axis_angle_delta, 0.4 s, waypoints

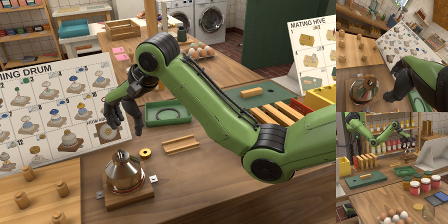R 651 -199 1024, 1 -2 -100, 99 -11 2, 57, tips 15 10 124, 21 83 126, 4 83 126, -12 84 122. Base. Camera 333 196 1362, 38 -76 -52, -91 -41 -7

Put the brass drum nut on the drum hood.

position: 0.8 -6.8 -4.3; rotation: 0.09 0.05 -0.99 12.9; gripper: 5.7; thumb: 0.0 0.0 0.0; index: 0.0 0.0 0.0; middle: 0.0 0.1 0.0; ring: 0.0 0.0 0.0
base: 0.0 0.0 0.0
